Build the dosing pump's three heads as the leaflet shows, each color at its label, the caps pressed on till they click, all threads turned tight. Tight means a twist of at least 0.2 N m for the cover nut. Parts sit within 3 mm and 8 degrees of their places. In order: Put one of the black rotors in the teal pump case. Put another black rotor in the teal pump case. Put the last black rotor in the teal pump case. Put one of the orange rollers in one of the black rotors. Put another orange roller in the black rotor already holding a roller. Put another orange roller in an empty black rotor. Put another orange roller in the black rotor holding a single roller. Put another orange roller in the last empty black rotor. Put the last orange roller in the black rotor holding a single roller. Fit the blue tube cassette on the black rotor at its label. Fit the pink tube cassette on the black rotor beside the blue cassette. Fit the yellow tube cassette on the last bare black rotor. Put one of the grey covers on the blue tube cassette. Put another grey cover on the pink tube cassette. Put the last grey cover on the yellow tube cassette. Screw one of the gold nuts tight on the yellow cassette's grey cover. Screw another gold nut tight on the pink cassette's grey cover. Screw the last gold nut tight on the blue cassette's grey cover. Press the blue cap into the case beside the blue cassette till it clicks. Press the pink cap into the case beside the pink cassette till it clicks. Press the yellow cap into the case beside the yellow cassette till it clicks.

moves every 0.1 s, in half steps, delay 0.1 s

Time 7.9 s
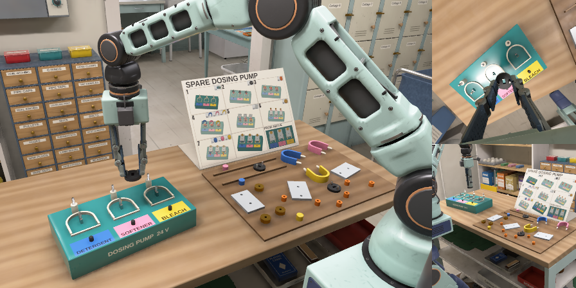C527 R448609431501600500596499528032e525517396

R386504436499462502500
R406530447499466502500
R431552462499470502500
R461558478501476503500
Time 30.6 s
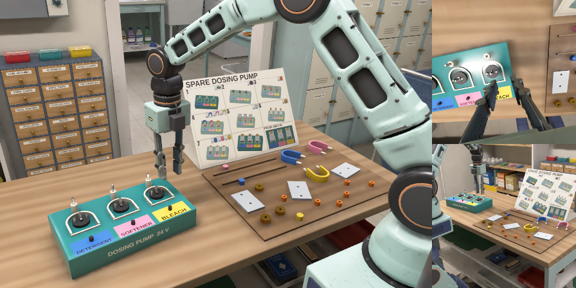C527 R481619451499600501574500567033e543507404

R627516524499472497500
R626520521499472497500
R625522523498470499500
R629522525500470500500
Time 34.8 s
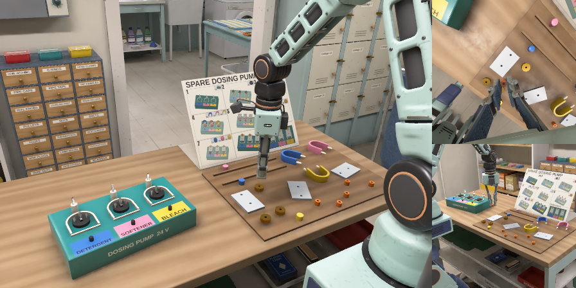C527 R529623456501600500505500600014e569495404

R374486455499478502500
R377486457499478502500
R376488456499478502500
R377488457499478502500
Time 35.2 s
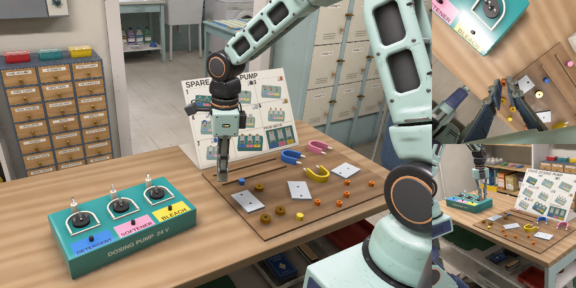C527 R502620446501600500489500599014e558499405

R377486456501478503500
R376486456501476503500
R376488456500476500500
R377488456500478500500
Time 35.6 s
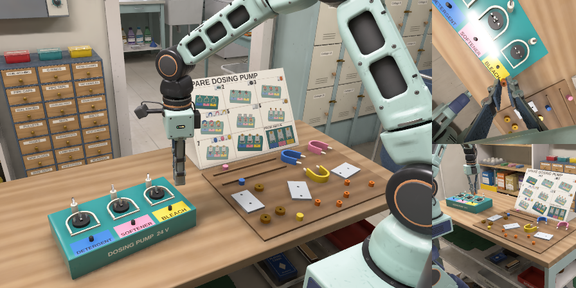C527 R475617436501600500472500596014e544507405

R376488456499478502500
R376486456501480504500
R377488456501480503500
R379496457501480503500
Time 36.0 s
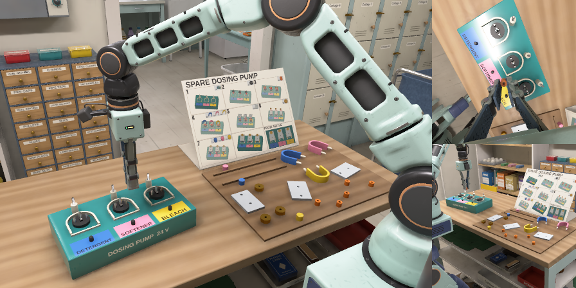C527 R448614426501600500457500590014e526520404

R383506460499482502500
R403528467499484502500
R426550475501486503500
R454556487501490503500
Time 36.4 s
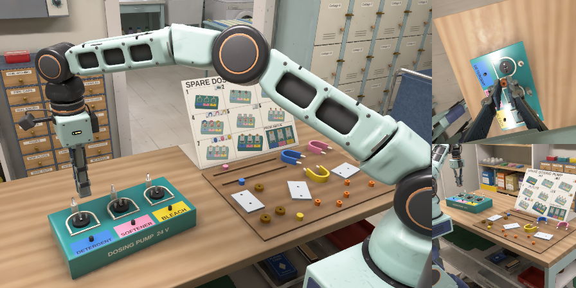C527 R426618417501600499445501584014e509543397

R479546495501494503500
R494526500501496503500
R499508502
hold
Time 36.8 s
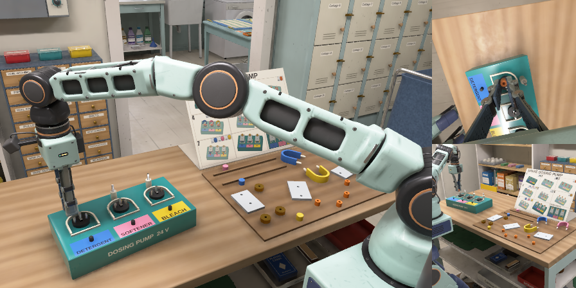C527 R421626416500600501441500581014e507548397

hold
R505508504
R508514507
R506516506
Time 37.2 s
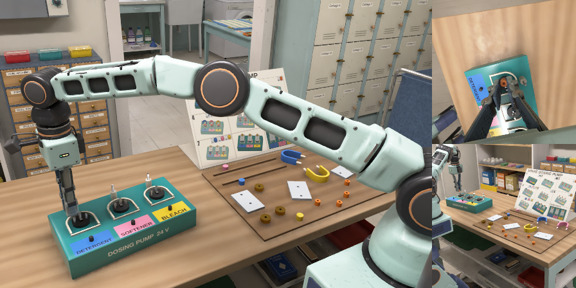C527 R422627417500600501441500581014e507547397

R501514503
R500512500
R500512500
R500512500
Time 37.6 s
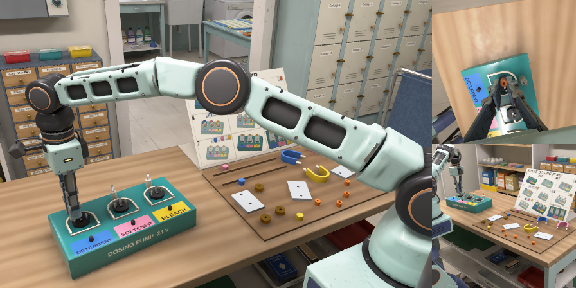C527 R422630417500600501441500581014e507548398

R500514500
R500512500
R500508500
hold
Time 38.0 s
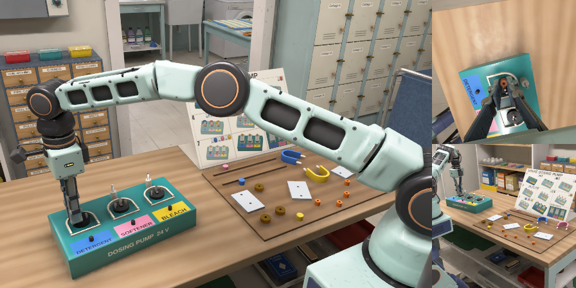C527 R422633417500600501441500581014e507549398

hold
hold
R500500500500500500513
hold
hold
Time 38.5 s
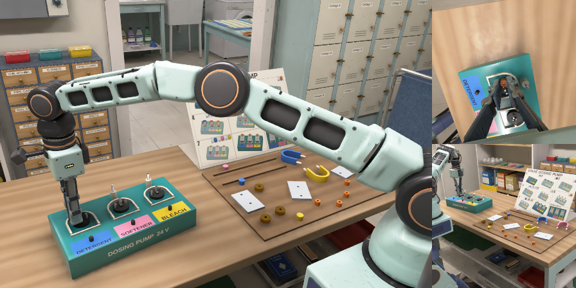C527 R422633417500600501441500581019e507549398

hold
hold
hold
R502472501
R508442503500504500506
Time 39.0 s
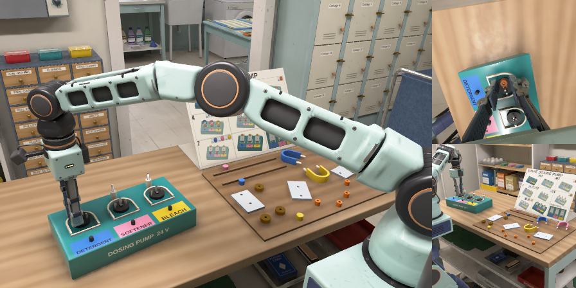C527 R423632417500600501441500581028e508548398

R539422511500510500500
R577428522498514499500
R606452530498518499500
R624482533500522500500
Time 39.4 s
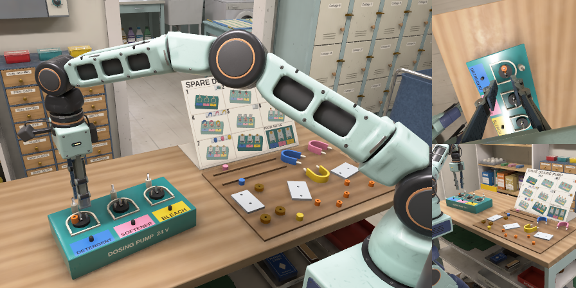C527 R434617421500600500448499585034e521526402

R628502533501522498500e594410521
R630508533499524497500e587428517
R630510535499524497500e580438506
R628510535499526497500e575446498
